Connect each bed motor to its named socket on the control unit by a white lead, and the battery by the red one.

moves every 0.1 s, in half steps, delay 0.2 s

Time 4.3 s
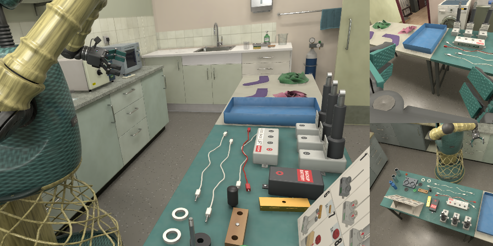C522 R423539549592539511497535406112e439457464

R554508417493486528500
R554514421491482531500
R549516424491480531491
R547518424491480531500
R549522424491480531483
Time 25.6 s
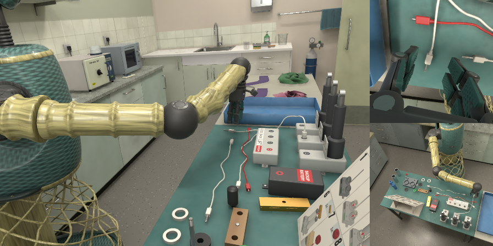C522 R543610536489599505455499410053e485568433

hold
R500518500500500500472
R502540500
R502550500
R502548500
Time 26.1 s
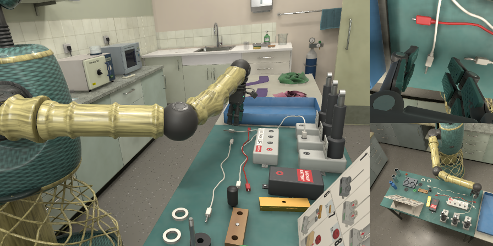C522 R543613537489599505456500410047e485569433

R500538500
R500526500
R500512500
hold
R500506500
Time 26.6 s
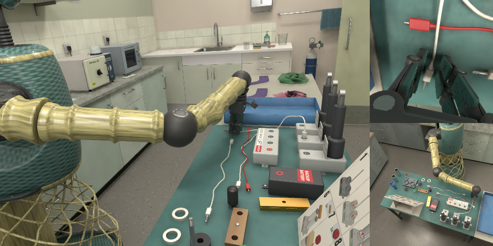C522 R544624537489599505456500410025e484574433

R500506500500500500475
hold
hold
hold
hold
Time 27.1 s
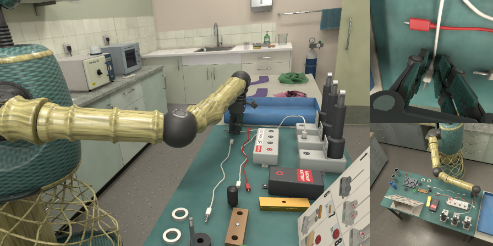C522 R544624537490599506456500410013e484575433

hold
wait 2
R500480496
R501454490498498500500e503482492
R502430480495496489500e506468478
R501426468490492479500e509456465
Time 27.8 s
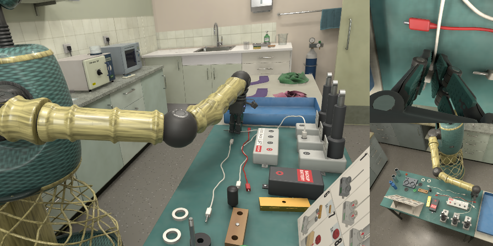C522 R544623536489599505456500410012e484574433

R503438464487488473500e506454454
R503456464485488468500e506460458
R506464462485488466500e504466456
R506466460487486467500
R504470458489486469500
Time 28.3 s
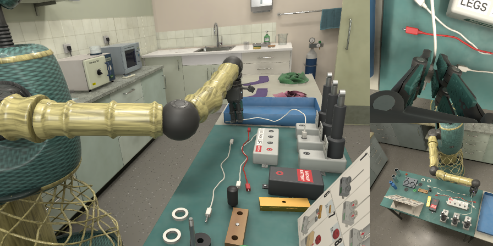C522 R545606528510599496463500407012e486564423

R506472454489488469500
R506476452489488467500
R508476453491488465500
R509480451491488467500
R509482451491488467500
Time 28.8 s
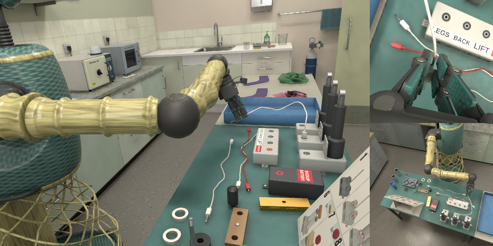C522 R546598516541590489475500403012e486555408

R509484451493488465500
R510488453495488465500
R512492453495488465500
R512492453495488465500
R512494455495486463500
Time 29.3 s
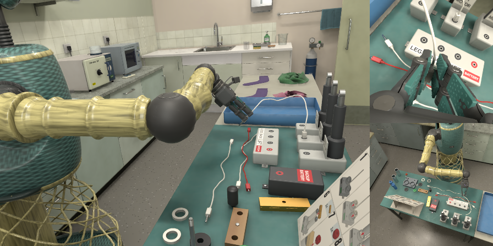C522 R549594503569571490486500401012e483551391

R514496457497486464500
R516500461499488464500
R518502463499488464500e477532446
R517504467499486464500
R519508468501486464500
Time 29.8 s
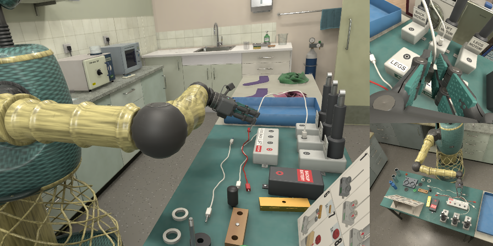C522 R553592491590544498498500400012e477551375

R523510472503488468500
R526514476501490472500
R528518485500494482500
R527520490
R516512498
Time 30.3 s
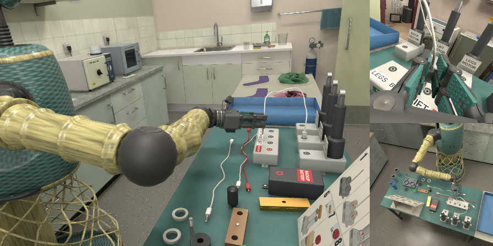C522 R559595483598515510510500400012e472560364

hold
hold
hold
hold
R500508496
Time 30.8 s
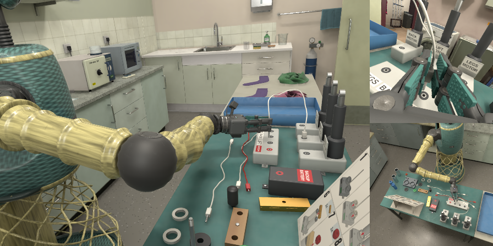C522 R563597482599512510511499401012e472562364

R501516494
R501518494
R501514494502500500500
R500510498
R502508500
R504506502
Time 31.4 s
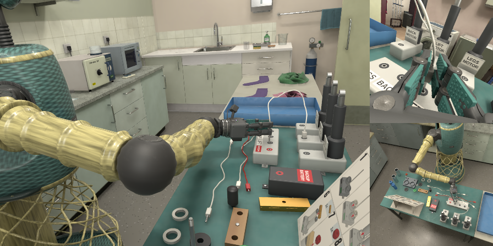C522 R563601480599512510511500401012e471563363

R502504500
R500504500
R500506500
R500508500
R500508500
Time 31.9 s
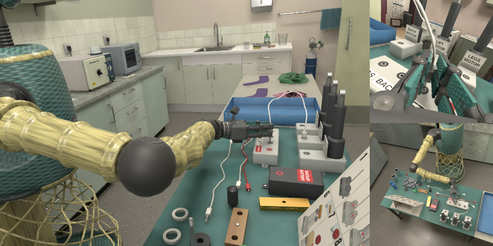C522 R563602480599512511511500401012e471564363

hold
hold
hold
R500512502
R498524500
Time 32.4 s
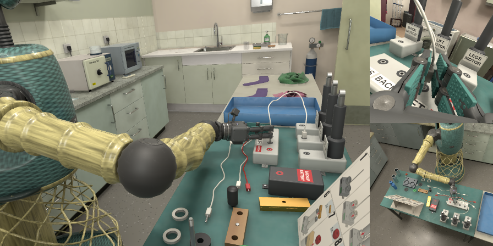C522 R564604480599512510511500401012e471565364

R500530500
R500532500
R500536500500500504500
R500538502
R502536502
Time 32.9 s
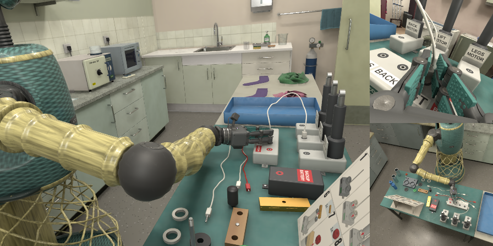C522 R563609480599511510510500401012e471568364

hold
hold
R502522500
R500510500498498504500
R500502500
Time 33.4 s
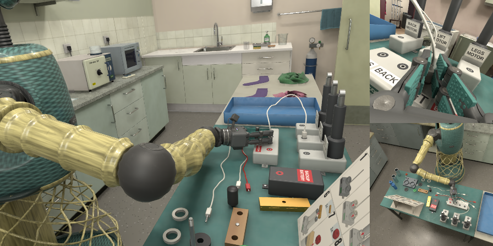C522 R563609480599510510510501400012e471569365

R500496502
R500496502500500502500
hold
hold
R500498502500500500512
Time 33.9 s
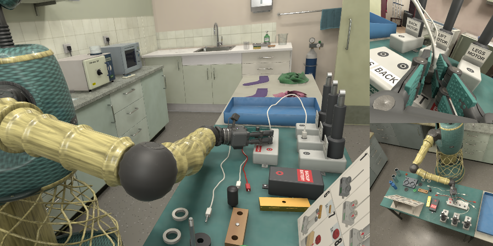C522 R563609480599512510511500401012e471567364

hold
hold
hold
hold
hold
hold
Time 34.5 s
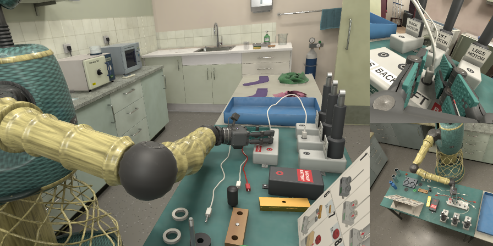C522 R564609480599512510511500401025e471567364

R476492494
R451484487
R432474476499494508500
R425472465498488516500
R433474462496484524500
R447482465493480528500
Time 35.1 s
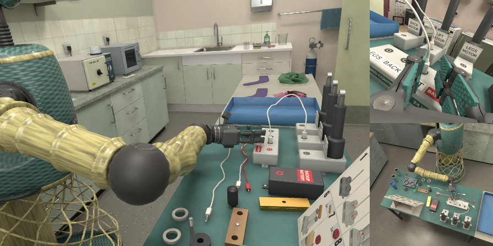C522 R553605476598516513513500401025e468565358

R455484466493478529500
R457486462493478531505
R458484460491478531500
R458486458489476529509
R458486456489476529500
